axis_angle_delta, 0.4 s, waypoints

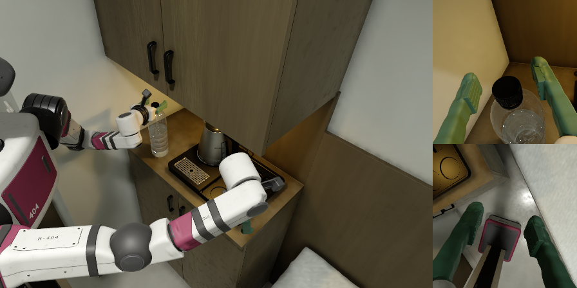R 609 -20 317, 19 18 -97, 3 -98 -18, 50. L 303 529 269, 28 93 -24, 96 -29 0, 60. Camera 501 -460 961, 4 74 -67, 100 -1 5

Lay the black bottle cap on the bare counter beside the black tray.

right position: 0.0 0.0 0.0
left position: 0.0 0.0 0.0; gripper: 2.4
